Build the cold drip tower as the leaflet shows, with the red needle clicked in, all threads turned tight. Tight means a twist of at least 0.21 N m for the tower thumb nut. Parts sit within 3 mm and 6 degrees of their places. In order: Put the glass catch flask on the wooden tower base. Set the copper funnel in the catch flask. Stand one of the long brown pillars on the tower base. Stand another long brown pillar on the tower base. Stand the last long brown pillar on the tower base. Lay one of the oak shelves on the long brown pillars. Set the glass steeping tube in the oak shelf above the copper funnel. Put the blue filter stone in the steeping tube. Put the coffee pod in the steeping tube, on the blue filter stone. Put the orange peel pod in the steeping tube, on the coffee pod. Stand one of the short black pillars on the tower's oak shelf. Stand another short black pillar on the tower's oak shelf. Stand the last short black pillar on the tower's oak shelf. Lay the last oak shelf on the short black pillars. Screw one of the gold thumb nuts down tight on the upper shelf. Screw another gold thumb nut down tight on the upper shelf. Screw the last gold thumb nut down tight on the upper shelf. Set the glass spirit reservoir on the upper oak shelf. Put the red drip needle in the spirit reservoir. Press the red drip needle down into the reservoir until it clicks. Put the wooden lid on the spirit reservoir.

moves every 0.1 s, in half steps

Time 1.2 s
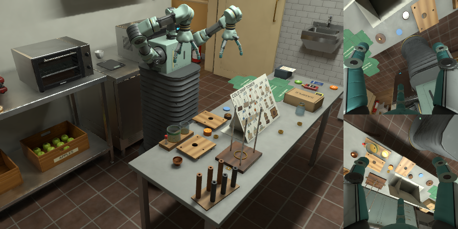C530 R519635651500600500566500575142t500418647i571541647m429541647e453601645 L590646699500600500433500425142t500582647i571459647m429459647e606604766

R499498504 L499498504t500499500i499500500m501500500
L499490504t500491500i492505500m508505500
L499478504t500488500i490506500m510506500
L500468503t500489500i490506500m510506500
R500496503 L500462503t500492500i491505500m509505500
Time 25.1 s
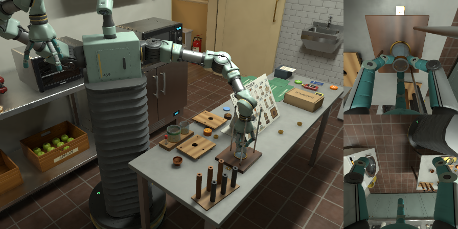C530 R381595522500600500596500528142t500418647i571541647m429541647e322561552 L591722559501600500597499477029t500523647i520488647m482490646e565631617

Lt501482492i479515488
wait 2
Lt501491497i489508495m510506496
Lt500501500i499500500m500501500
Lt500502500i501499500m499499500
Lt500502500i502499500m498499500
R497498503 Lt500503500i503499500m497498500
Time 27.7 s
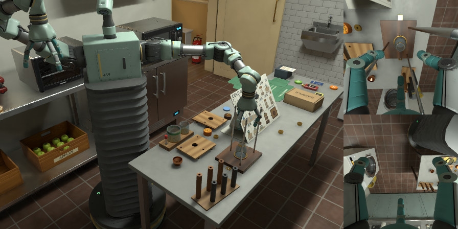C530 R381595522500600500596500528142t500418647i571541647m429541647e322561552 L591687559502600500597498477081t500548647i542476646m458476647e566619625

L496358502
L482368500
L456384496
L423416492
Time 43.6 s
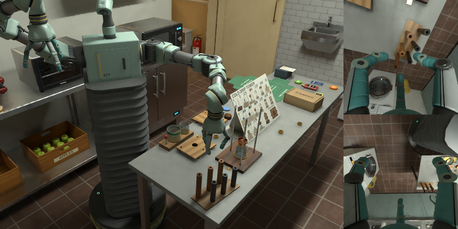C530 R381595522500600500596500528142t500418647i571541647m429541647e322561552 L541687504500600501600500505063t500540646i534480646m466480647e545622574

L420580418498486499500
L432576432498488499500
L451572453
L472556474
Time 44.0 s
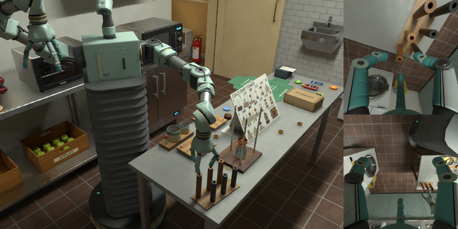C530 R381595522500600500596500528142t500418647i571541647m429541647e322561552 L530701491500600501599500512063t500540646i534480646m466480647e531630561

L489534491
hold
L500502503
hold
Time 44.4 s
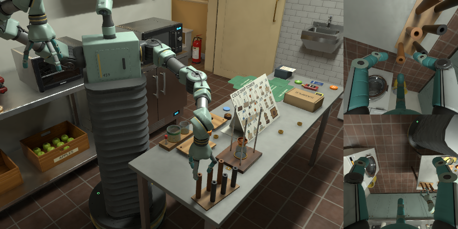C530 R381595522500600500596500528142t500418647i571541647m429541647e322561552 L529705489500600500599500512063t500540646i534480646m466480647e528633559

hold
hold
hold
L500498506
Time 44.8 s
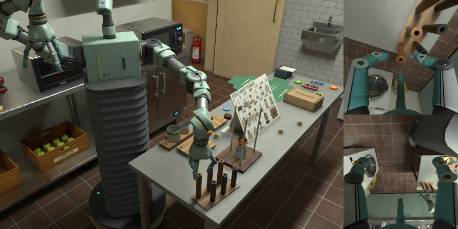C530 R381595522500600500596500528142t500418647i571541647m429541647e322561552 L528705489500600500599500512063t500540646i534480646m466480647e527633559

L502498507
hold
hold
hold
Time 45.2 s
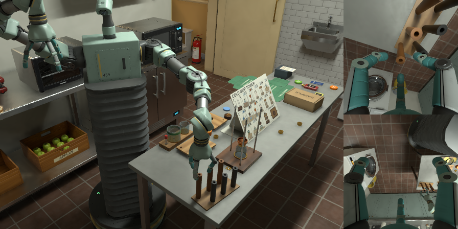C530 R381595522500600500596500528142t500418647i571541647m429541647e322561552 L529705489500600500599500512063t500540646i534480646m466480647e528633559

hold
L500506506500498500500t500495500i496502500m505503500
L500516506499498502500
L500526506t500495500i496502500
L500530506t500495500i496502500m505503500
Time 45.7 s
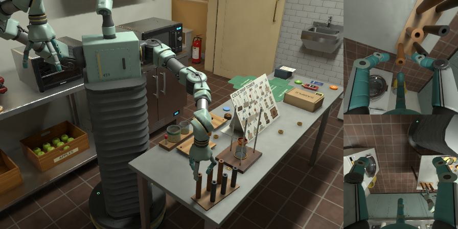C530 R381595522500600500596500528142t500418647i571541647m429541647e322561552 L529708490500600500599500513054t500535646i531482646m470482647e528635560

L499528504t500496500i496502500m505503500
L499520504t500496500i497502500m505503500
L497510503t500496500i497502500m505503500
L499504504t500496500i497502500m505503500
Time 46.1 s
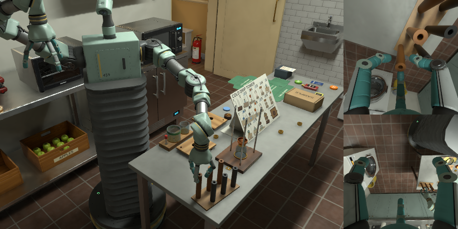C530 R381595522500600500596500528142t500418647i571541647m429541647e322561552 L529712490500600500599500513043t500529646i527484646m476486647e526637559

Lt500496500i497502500m505503499
Lt500496500i497502500m505503499
Lt500496500i497502500m504503500
Lt500496500i497502500m503502500
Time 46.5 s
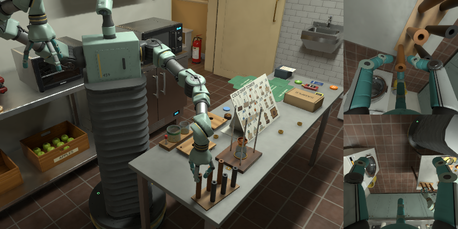C530 R381595522500600500596500528142t500418647i571541647m429541647e322561552 L529713490500600500599500513033t500524646i523487646m481489646e526638559

Lt500496500i497502500m503502500
Lt500496500i497502500m504502500
Lt500496500i497502500m504502500
Lt500496500i497502500m504502500
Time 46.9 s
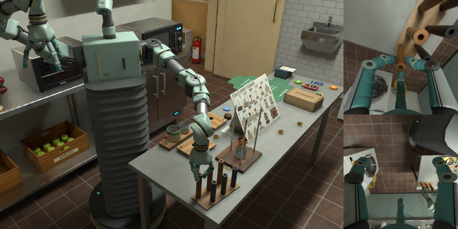C530 R381595522500600500596500528142t500418647i571541647m429541647e322561552 L529713490500600500599500513024t500519646i520489646m485491647e526638559

Lt500496500i497502500m504503500
Lt500501500i496502500m500501500
Lt500498499i498501499m502502498
L499494504t500494497i494503497m508505496
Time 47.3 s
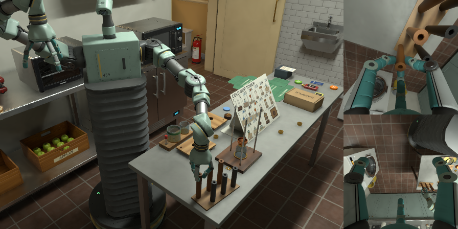C530 R381595522500600500596500528142t500418647i571541647m429541647e322561552 L529712490500600500599500513020t500518647i518490646m486492647e526638559

L499476504t500489495i490506494m513507493
L499456504t500492497i492505496m510506495
L499438504
L499434504
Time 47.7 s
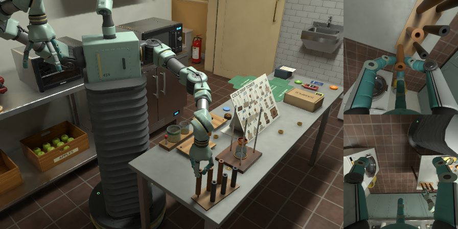C530 R381595522500600500596500528142t500418647i571541647m429541647e322561552 L529706489500600499599500513018t500517646i517491646m487492646e528634560

L500450506
L500470506
hold
hold
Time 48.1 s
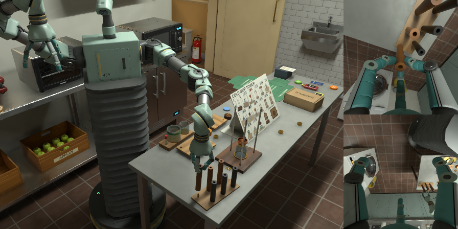C530 R381595522500600500596500528142t500418647i571541647m429541647e322561552 L529701490500600500599500513018t500517646i517491646m487492646e530631560

hold
hold
L505472507500506500500
L511446512500514500500
L520410520500526500500
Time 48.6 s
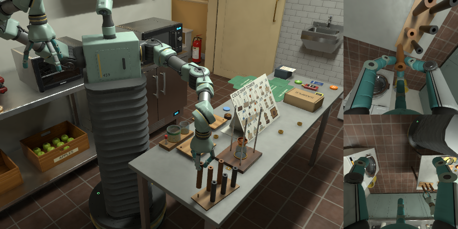C530 R381595522500600500596500528142t500418647i571541647m429541647e322561552 L530696490500600500600500508018t500517646i517491646m487492646e531629561

L528388529500534500500
L540374539498538499500
L551372548498540499500m508507496
L563380559500542500500
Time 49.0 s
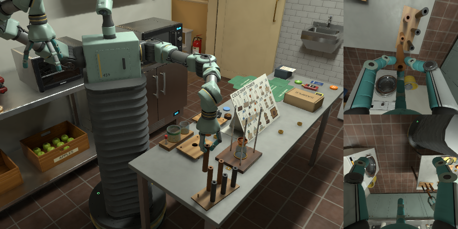C530 R381595522500600500596500528142t500418647i571541647m429541647e322561552 L537676496500600499599499486018t500517646i517491646m487492646e539617567

L572390567501542498500
L580402573501542498500
L586410578501542498500
L589414581500540500500
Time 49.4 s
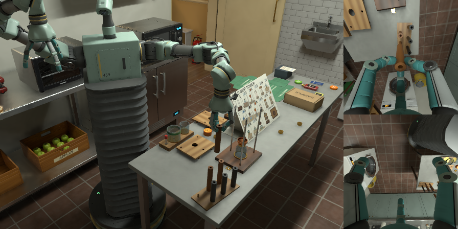C530 R381595522500600500596500528142t500418647i571541647m429541647e322561552 L550660508501600499593499462018t500517647i517491646m487492647e547605578

L590416582500540500500
L592418583501540498500
L590418582501542498500
L590418582501540498500
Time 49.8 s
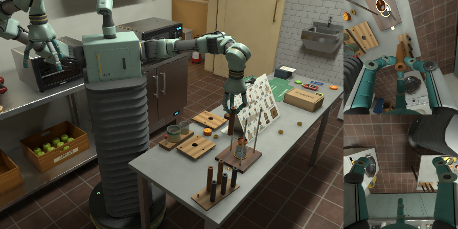C530 R381595522500600500596500528142t500418647i571541647m429541647e322561552 L566647522501600499581498442018t500517647i517491646m487492647e554597591

L590418582501540498500
L590420582500540497500
L587428580498540499500
L569460564500532500500
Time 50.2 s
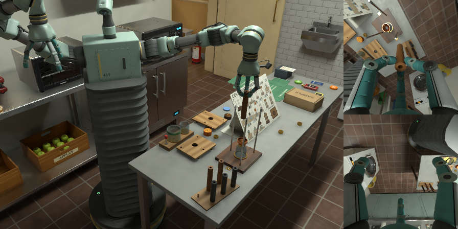C530 R381595522500600500596500528142t500418647i571541647m429541647e322561552 L581634535501600498566498425018t500517647i517491646m487492647e556590601

L548494546501522498500
L525510526501512498500
L510508513
hold
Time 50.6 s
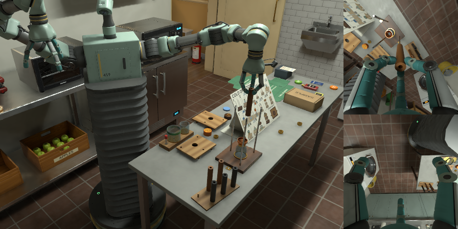C530 R381595522500600500596500528142t500418647i571541647m429541647e322561552 L586635539501600498561498420018t500517647i517491646m487492647e557590604

hold
Lt500492496i493504497m508507495
hold
L497498503
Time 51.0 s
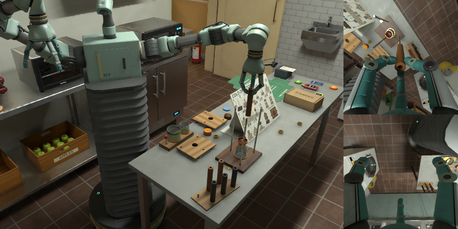C530 R381595522500600500596500528142t500418647i571541647m429541647e322561552 L586635540502600498561498420018t500517646i517491646m487493647e557591604

hold
hold
hold
hold
L494496500
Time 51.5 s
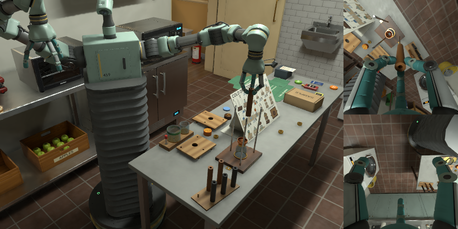C530 R381595522500600500596500528142t500418647i571541647m429541647e322561552 L586636540502600498561498420018t500517646i517491646m487493646e557591604

hold
hold
hold
hold
L496510505502500501500
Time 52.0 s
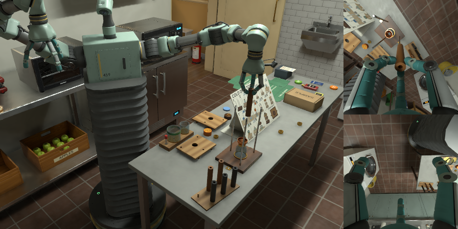C530 R381595522500600500596500528142t500418647i571541647m429541647e322561552 L586636539502600498561498420018t500517646i517491646m487493646e557591604

L496522505500500503500
L496532505
L496532505
L496532505
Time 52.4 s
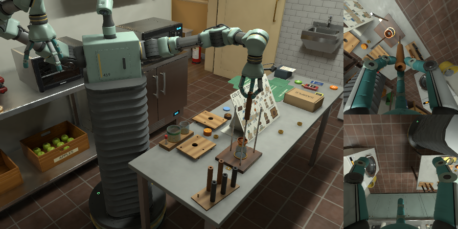C530 R381595522500600500596500528142t500418647i571541647m429541647e322561552 L586641540500600499561499420018t500517646i517491646m487493646e558593605

L497530503
L497520503
L496510502i494505498m508508495
hold
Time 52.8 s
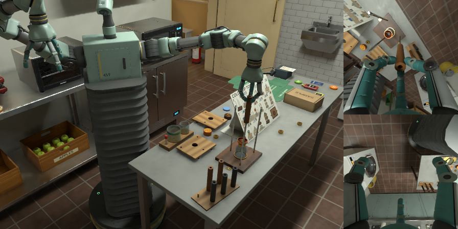C530 R381595522500600500596500528142t500418647i571541647m429541647e322561552 L586645540500600499561499420019t500517646i517491646m487493646e560596606

hold
hold
L497522503
L497550503t500493497i495503497m506506496
L499586504495500503500
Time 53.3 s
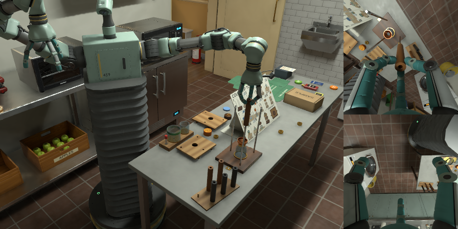C530 R381595522500600500596500528142t500418647i571541647m429541647e322561552 L586650540500600499560499420019t500518646i517491646m487493646e560598606

L499608504488500505500t500494497i496502498
L500612506474500512500t500494498i497502499m505505497
L501604508463500516500
L501594511458500519500t500493497i496503498
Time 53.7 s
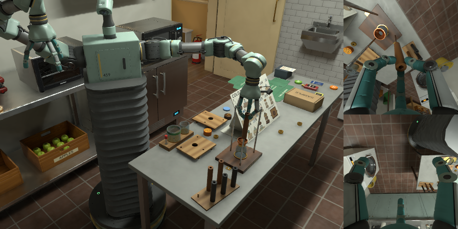C530 R381595522500600500596500528142t500418647i571541647m429541647e322561552 L586669540494599484561491421019t500518647i518490646m487493646e564609614

L500590513453500521500i497503499
L501590511453500521500
L501594508455500519500t500494497
L501604508464500514500t500493497
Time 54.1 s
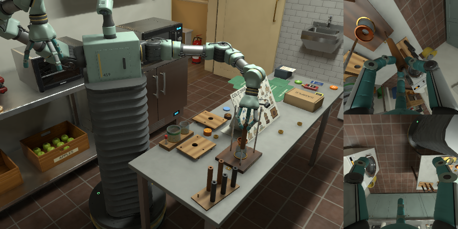C530 R381595522500600500596500528142t500418647i571541647m429541647e322561552 L586685541482590460562479424020t500519647i518490646m487493646e566620627

L500614506477498509500t500492497i495504498m506506496
L500616503486498504500t500492497i496504498m506505497
L499610502i495505497
L499584502t500493497i497504498m505503497
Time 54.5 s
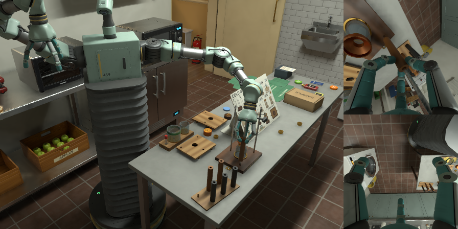C530 R381595522500600500596500528142t500418647i571541647m429541647e322561552 L586704541480586453563475427021t500519647i519490646m486493647e566628627

L497558503i497504499
L497530503
L497512503t500492497
hold
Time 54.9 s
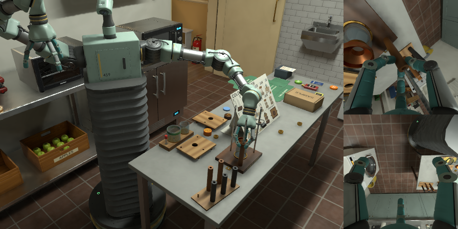C530 R381595522500600500596500528142t500418647i571541647m429541647e322561552 L586710541481586453563474427021t500519647i519490646m486493646e566631626

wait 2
Lt500497498i498502499m502502499
Lt500500499i499500500m500501500
Lt500501500i501499500m499499500
Lt500502500i503499500m498498500
